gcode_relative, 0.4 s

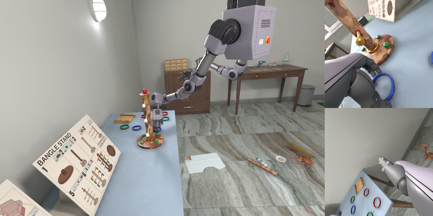R 586 -123 1039, -10 97 -24, 90 -1 -44, 28, tips 56 104 74, 30 141 101, 5 154 102, -20 144 98, -44 123 85. L 438 383 776, 0 0 -100, 71 -71 0, 68, tips 15 -4 124, 24 -87 125, 5 -88 125, -11 -40 66, -27 -38 60. Base. Camera -473 1111 1380, 70 -62 -36, -68 -73 -7

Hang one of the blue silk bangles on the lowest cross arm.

T1 G91 G1 X0.0 Y0.0 Z0.0 A0.0 B0.0 C0.0 S29.7
T1 M100 (thumb) 9.0 -6.0 3.0
T1 M100 (index) -0.1 -4.5 4.6
T1 M100 (middle) 0.0 -1.5 1.8
T2 G91 G1 X0.0 Y0.0 Z0.0 A0.0 B0.0 C0.0 S50.2
T2 M100 (thumb) 0.1 -2.2 -0.1
T2 M100 (index) -0.5 1.4 0.0
T2 M100 (middle) 0.0 1.5 0.1
